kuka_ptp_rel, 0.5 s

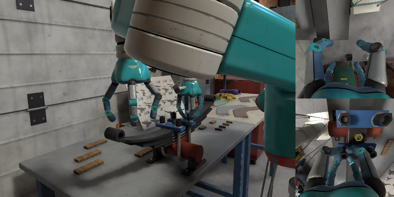R joints 89 21 -66 96 -91 97 -38, 384 17 175, -1 1 -100, 63 -77 -1, 15, tips 0 -15 122, 13 0 122, 0 13 123, -14 0 123. L joints 71 89 -49 118 -73 99 -93, 376 367 256, -1 -1 -100, -78 -63 1, 77, tips 0 45 123, 45 0 123, 0 -45 123, -45 0 123. Torso joints 424. Base. Camera 77 765 381, 54 -83 -17, -84 -54 -3

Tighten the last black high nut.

R: PTP_REL {A1 -0.05, A2 -0.16, A3 0.41, A4 0.01, A5 -0.27, A6 0.55, A7 63.57}
R: GRIP(0.0)
L: PTP_REL {A1 0.22, A2 -0.02, A3 0.09, A4 -0.17, A5 0.16, A6 0.25, A7 -0.04}
L: GRIP(76.5)
SET_torso({t1 -1.8})
